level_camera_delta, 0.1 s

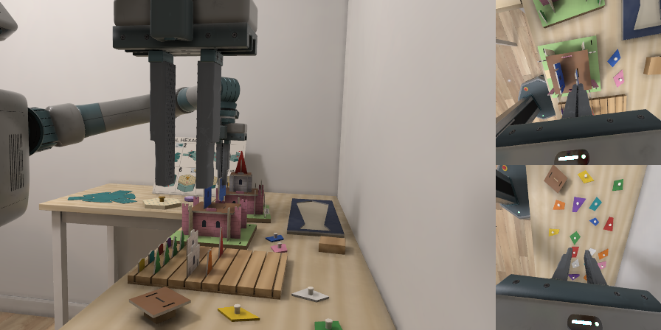R -61 51 371, 0 100 0, 98 0 -21, 30. L -69 164 1080, 0 100 -1, 99 0 -17, 2. Base. Camera 340, 0 11 99, 100 -3 0

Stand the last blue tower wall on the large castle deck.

R500500500500500500500 L505515522501499499498 B500500500
